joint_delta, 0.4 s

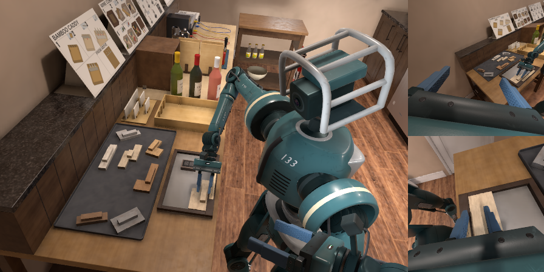R joints -22 88 -26 134 -96 17 -42, 265 -203 69, 25 66 -71, 94 -35 1, 34. L joints 33 47 49 133 -65 100 -18, 288 292 496, 63 -74 -24, -75 -50 -43, 110. Torso joints 481. Base. Camera 521 579 982, -23 -76 -61, -97 23 8

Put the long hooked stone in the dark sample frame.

R584483594429636686449510 L501501499500500499501500 B500500500
